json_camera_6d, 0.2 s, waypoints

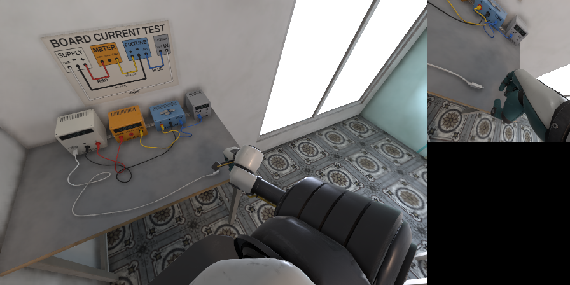R 66 105 774, 0 66 75, -29 -72 63, 11, tips 17 29 106, 17 65 107, 7 43 74, -10 40 66, -21 39 60. Base. Head -40 49. Camera 685, 0 -66 -75
{"arm": {"position": [0.066, 0.105, 0.774], "rotation": [-0.958, 0.218, -0.188, -0.288, -0.722, 0.628], "gripper": 0.011, "thumb": [0.017, 0.029, 0.106], "index": [0.017, 0.065, 0.107], "middle": [0.007, 0.043, 0.074], "ring": [-0.010, 0.040, 0.066], "little": [-0.021, 0.039, 0.060]}, "base": [0.000, 0.000, 0.000], "head": [-0.699, 0.848]}

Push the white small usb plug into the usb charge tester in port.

{"arm": {"position": [0.035, 0.118, 0.777], "rotation": [-0.919, 0.298, -0.259, -0.395, -0.693, 0.603], "gripper": 0.011, "thumb": [0.016, 0.029, 0.106], "index": [0.017, 0.065, 0.107], "middle": [0.007, 0.043, 0.074], "ring": [-0.010, 0.040, 0.066], "little": [-0.021, 0.039, 0.059]}, "base": [-0.001, 0.000, -0.001], "head": [-0.698, 0.849]}
